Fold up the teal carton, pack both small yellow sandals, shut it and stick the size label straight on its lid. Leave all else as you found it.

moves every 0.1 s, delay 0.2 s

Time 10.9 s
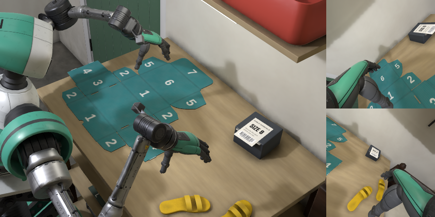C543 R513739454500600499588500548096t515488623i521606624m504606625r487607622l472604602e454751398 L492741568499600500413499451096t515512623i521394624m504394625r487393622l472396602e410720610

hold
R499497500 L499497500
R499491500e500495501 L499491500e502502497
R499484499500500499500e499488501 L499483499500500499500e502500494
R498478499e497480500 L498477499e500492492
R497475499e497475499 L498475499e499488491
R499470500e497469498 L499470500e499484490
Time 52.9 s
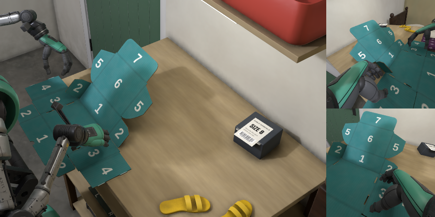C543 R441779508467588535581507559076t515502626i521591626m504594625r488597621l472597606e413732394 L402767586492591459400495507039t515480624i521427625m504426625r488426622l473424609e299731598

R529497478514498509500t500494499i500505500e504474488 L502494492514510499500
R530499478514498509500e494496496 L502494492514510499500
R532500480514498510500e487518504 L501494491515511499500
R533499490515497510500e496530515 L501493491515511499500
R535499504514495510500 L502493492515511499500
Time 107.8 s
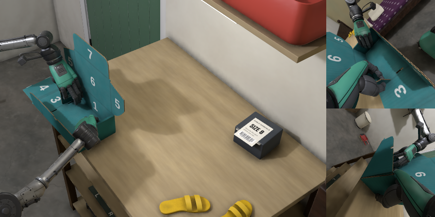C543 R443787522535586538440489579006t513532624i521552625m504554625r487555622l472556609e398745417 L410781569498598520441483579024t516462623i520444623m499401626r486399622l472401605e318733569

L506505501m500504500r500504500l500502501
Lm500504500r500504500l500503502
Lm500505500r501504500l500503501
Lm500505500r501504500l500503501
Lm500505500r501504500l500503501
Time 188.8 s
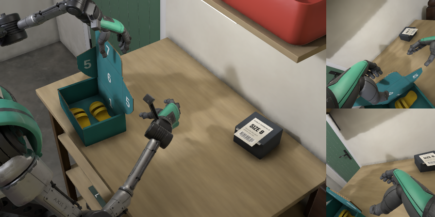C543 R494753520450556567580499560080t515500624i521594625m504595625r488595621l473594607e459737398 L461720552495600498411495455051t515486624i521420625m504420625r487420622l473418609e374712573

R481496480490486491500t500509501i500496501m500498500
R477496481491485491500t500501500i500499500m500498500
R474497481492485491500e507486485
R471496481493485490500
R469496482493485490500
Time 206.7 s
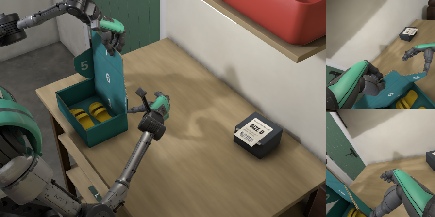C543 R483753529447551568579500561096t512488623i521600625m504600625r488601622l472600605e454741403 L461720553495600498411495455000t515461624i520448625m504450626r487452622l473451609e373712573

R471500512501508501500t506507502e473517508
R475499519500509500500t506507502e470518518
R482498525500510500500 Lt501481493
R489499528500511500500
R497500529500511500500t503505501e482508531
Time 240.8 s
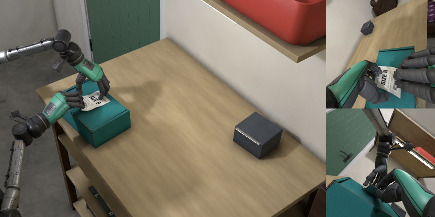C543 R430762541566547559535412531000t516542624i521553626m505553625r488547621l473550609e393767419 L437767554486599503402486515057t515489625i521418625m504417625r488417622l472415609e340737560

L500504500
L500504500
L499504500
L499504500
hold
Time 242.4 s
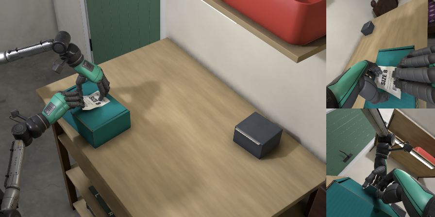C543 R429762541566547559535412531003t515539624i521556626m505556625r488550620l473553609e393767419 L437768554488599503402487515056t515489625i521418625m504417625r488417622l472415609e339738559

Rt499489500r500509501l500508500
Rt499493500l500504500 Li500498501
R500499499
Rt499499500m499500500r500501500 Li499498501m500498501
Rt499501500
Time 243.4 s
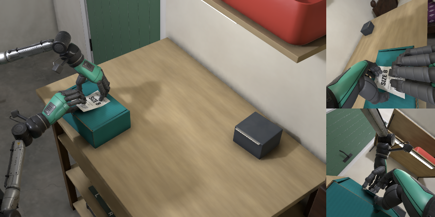C543 R430762541566547559535412531026t515525624i521565626m504565625r488566622l472568609e393767419 L437768554488599503402487516057t515489625i521417625m504418625r488417622l472415609e339738559

R496500497 Lm500498501
R492499494
R488497490
R486497488t501501499
R487497488 Lm499496501
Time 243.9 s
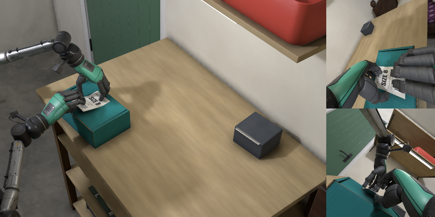C543 R428762540566547558535412531023t514528625i521565626m504565625r488566622l472568609e392766417 L438768554488599502402487516055t515489625i521418625m504419625r488417622l472415609e339738559

R490498486 Lm499496501
R493496482t500500501
R501493474
R511489466 Li501498501m500496501
R523487461e519483461
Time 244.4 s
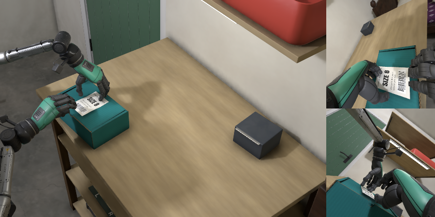C543 R422760531566547559535412531022t515529624i521565626m504565625r488566622l472568609e391765408 L437768554488599503402487516056t515489625i520417625m504418625r488417622l472415609e339738559

R531488460e524478459 Li501498500m500495500
R536488460e525473460 Lm500496500
R536488460500501500500e524468460
R536487461e525463462 L499504501
R534488463e525459465
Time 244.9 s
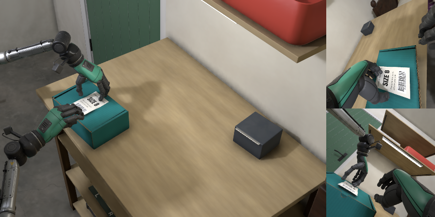C543 R435754511565547559535412532022t515529625i521565626m504565625r488566622l472568609e402752387 L437768554488599503402487516057t515489625i521418625m504417625r488417622l472415609e339738559

R528490470
R520493479 Lm500498501
R511497489
Li500499500
R502500500 Lm499499501
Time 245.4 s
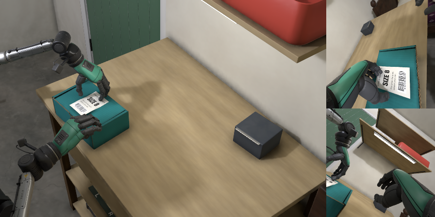C543 R449748496566547559535412531022t515529625i521565626m504565625r488566622l472568609e411736374 L437768554487599503402487516058t515489625i521417625m504416625r488417622l472415609e339738559

hold
hold
L497504499
L495504496m500499501
L490504492
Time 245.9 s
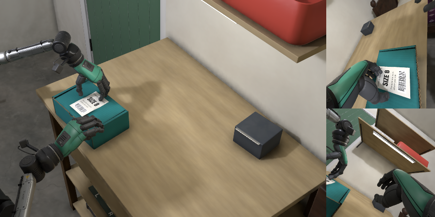C543 R449748495566547559535412531022t515529625i521565626m504565625r488566622l472568609e411736374 L437768554488599503402487516057t515489625i521417625m504416625r488417622l472415609e339738559

L487504489i500501500m501501501
L484504487
L484504487
L484504487
L484504486i500502500m501501500
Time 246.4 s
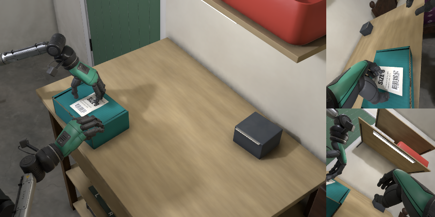C543 R449748495566547559535412531022t515529625i521565626m504565625r488566622l472568609e411736374 L432768549488599503402488515058t515489625i521416625m504416626r488417622l472415609e334741560

L484504486
L484503486i500501500m501501500
L485503487
L486503488
hold
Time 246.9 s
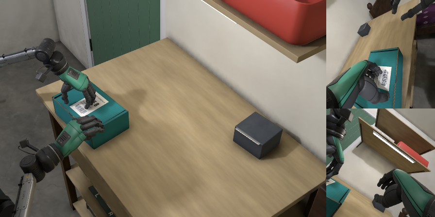C543 R449748495566547559535412531022t515529625i521565626m504565625r488566622l472568609e411736374 L425769543488599503402487515057t515489625i521418625m504417626r488417622l472415609e329743560

L498503498
L505503505
L510503510i500499500m500499500
L513503514m499498500
L515504515m499497500
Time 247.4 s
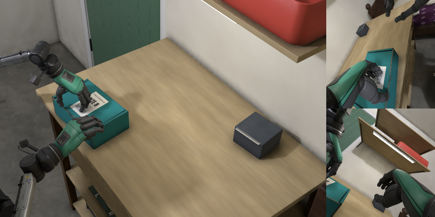C543 R449748495566547559535412531022t515529625i521565626m504565625r488566622l472568609e411736374 L423769541487599503402487516055t515489625i521419625m505419625r488417622l472415609e328744560

L515504515i500497501
L515504515i500496501m499497501
L515504515i499494501
L515504515i499493500m500497501
L515505515i499493500m500497501
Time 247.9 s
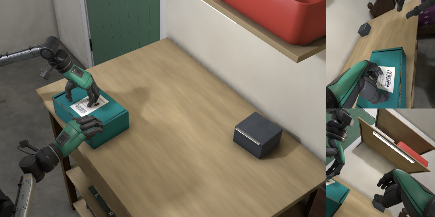C543 R449748495566547559535412531022t515529625i521565626m504565625r488566622l472568609e411736374 L431769548487599502402487516054t515489625i522421626m504418625r488417622l472415609e334741560

L514505515i499493500
L511505512i499493500
L507504509
L504504506m500497501
Lm500497501
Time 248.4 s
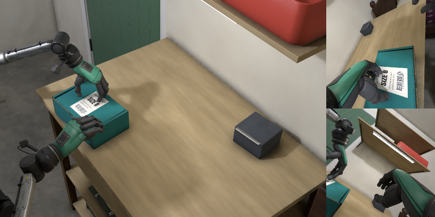C543 R449748495566547559535412531022t515529625i521565626m504565625r488566622l472568609e411736374 L437768553487599502402487516056t515489625i521418625m504418625r488417622l472415609e339738559

hold
hold
L500501501
L499497502
L498486503500500501500i499498500m499497500
L494476505i500503500m499499500
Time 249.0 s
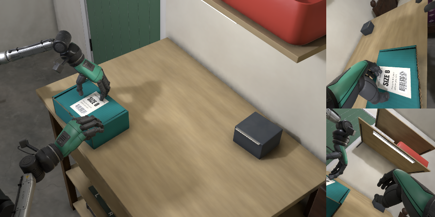C543 R449748495566547559535412531022t515529625i521565626m504565625r488566622l472568609e411736374 L438768554487599503402487516059t515489625i521414626m504417626r488417622l472415609e340738559

L485473511i501504500m500502500
L475477519i501504500m501502500
L467483526
L463488529m500501499
L461490530
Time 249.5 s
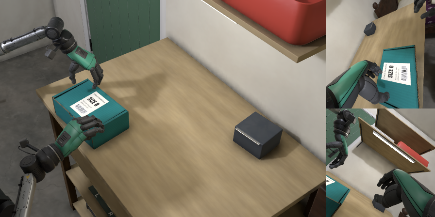C543 R449748495566547559535412531022t515529625i521565626m504565625r488566622l472568609e411736374 L430757560487599503402486516057t515489625i521417626m504416626r488417622l472415609e337735563

L461490529
L462490529
L464491527
L472493522
L480495515
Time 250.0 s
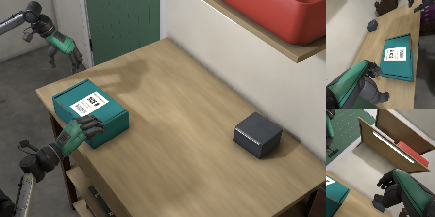C543 R449748495566547559535412531022t515529625i521565626m504565625r488566622l472568609e411736374 L411752575487599503402487516057t515489625i521417626m504417625r488417622l472415609e320734570

L490497508
hold
L500500500
hold
Rt500498500i500502500m500502500r500502500l500502500 Lt500503500i500497500m500497500r500496500l500497500
R502499498t500492500i500507500m500507500r500508500l500508500 L499499501t500509500i500491500m500491500r500491500l500492499
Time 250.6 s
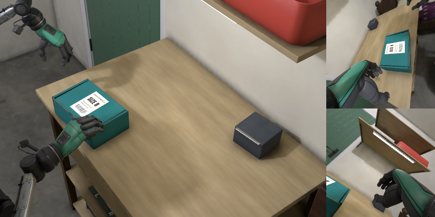C543 R449748495566547559535412531022t515529625i521565626m504565625r488566622l472568609e411736374 L404750581486599502402486516057t515489625i521417626m504417625r488417622l472415609e312733572

R504499496t500487500i500512500m500513500r500512500l500512500 L497498502t500514500i500486500m500486500r500486500l500489497
R508499492t500484500i500516500m500516500r500516500l501513500 L494496504t500516499i500484499m500484500r500485500l500489495
R511499489t500483500i500517500m500517500r500515500l500516499 L492495505t500517497i500484497m500483499r500483499l500487493
R513498488t500482500i500517500m500517500r500517500l500516497 L492495506t500512497i500489497m500488499r500488498l500491495
R514498488t500485500i500514500m500514500r500514500l500513496 L492495506i500494498m500493499
R514498488 L491495507l499495497
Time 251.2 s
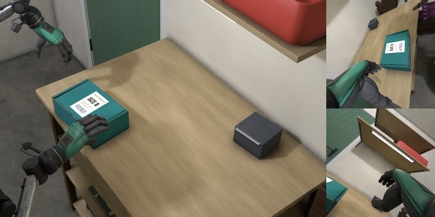C543 R452748493566547559535412531058t515511625i521584626m504584625r488584622l473586609e414731372 L401749582486599502402486516096t515508624i521397625m504397625r487397622l473402606e311732572

R514498487l500502499e512475495 L491494506r500499500
R513498487l500501500e513474496 L491494506
R513499487e512474497 L491494506l499496498
R513499488 L491495506
R513498488499501500500 L492495506l499496498
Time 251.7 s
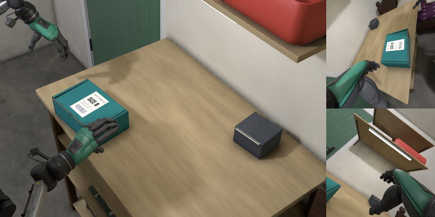C543 R460747486566547559535412531087t515496625i521598626m503598625r488598622l473598605e421716369 L397746586486599502402486516096t515515622i521392623m504390624r487390620l473397603e307731573

R513498488 L494497505l499497498
R513498489e487499491 L496497504l500499499
R510498490e482506490
R507499492e484507492
Re491504495
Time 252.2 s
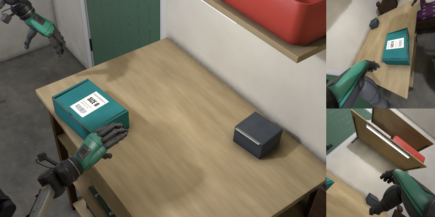C543 R466746481566547558535412531087t515496625i521598626m503598625r488598622l473599605e420711367 L394744588486599502402486516096t515515622i521392623m504390624r487390620l472393600e305730574

L500499500
hold
R500499500
hold
hold
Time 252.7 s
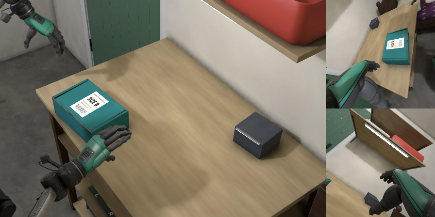C543 R468746479566547558535412531087t515496625i521598626m503598625r488598622l473599605e416713365 L393744589486599502402486516096t515515622i521392623m504390624r487390620l472393600e305729574

hold
hold
R500500500
hold
hold
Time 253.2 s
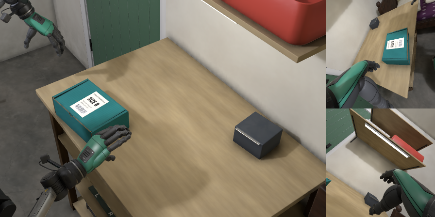C543 R468746478566547558535412531087t515496625i521598626m503598625r488598622l473599605e416713365 L393744589486599502402486516096t515515622i521392623m504390624r487390620l472393600e305729574

hold
hold
hold
hold
hold
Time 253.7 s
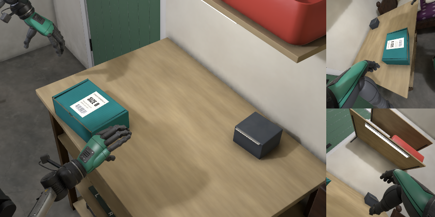C543 R468746478566547558535412531087t515496625i521598626m503598625r488598622l473599605e416713365 L393744589486599502402486516096t515515622i521392623m504390624r487390620l472393600e305729574

done
